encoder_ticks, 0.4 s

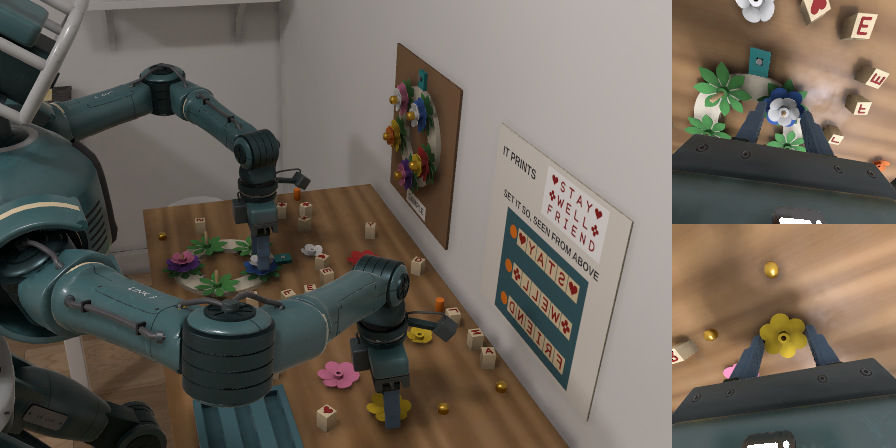R joints 110 66 -122 104 -90 72 -125, 455 -360 20, 9 -3 -100, -32 -95 0, 58. L joints 94 25 -97 103 93 -85 68, 420 57 46, -1 0 -100, -17 -99 0, 49. Torso joints 267. Base. Camera 28 -1060 753, 39 79 -48, 90 -43 1
3303,2799,661,3232,1026,2866,624,58,3122,2337,949,3225,3107,1085,2824,49,267,0,0,2048

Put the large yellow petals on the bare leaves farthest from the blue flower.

3377,2772,677,3278,1075,2928,648,55,3152,2383,971,3191,3142,1049,2859,25,267,0,0,2048
